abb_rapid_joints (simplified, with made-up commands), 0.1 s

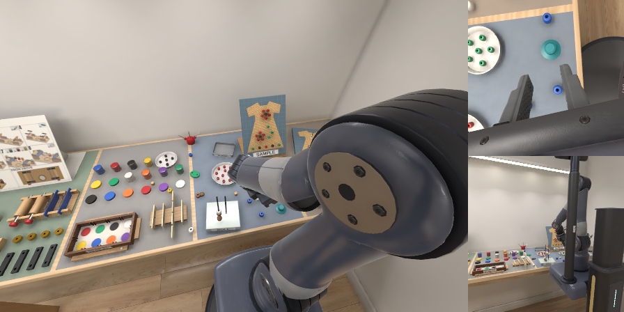R joints -13 7 128 -38 53 -62, 304 -56 143, 9 -49 -87, -98 -18 1, 36. Torso joints 476. Base. Camera 17 137 700, 66 -14 -74, -21 -98 0
MoveAbsJ [-13.1,7.0,128.1,-38.2,53.5,-62.0], v10, fine, tool0;
g_MoveTo 35.9;
Set_torso [475.6];
Set_base [0.0,0.0,0.0];

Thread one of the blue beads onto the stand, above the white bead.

MoveAbsJ [-0.1,14.1,128.4,-46.0,45.6,-58.7], v600, fine, tool0;
